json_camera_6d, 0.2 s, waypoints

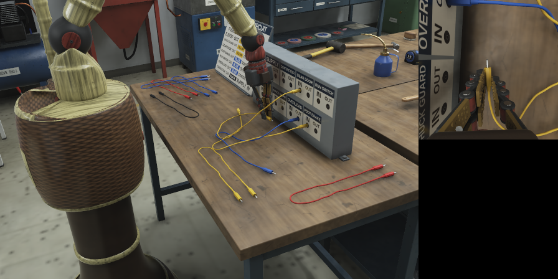R 214 -98 1548, 22 91 34, -87 34 -36, 11. Base. Camera 716, -7 -88 -47
{"arm": {"position": [0.214, -0.098, 1.548], "rotation": [0.449, 0.220, -0.866, -0.867, 0.344, -0.362], "gripper": 0.011}, "base": [0.000, 0.000, 0.000]}

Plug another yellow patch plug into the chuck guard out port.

{"arm": {"position": [0.210, -0.152, 1.519], "rotation": [0.440, 0.225, -0.869, -0.871, 0.342, -0.352], "gripper": 0.000}, "base": [0.000, 0.000, 0.000]}
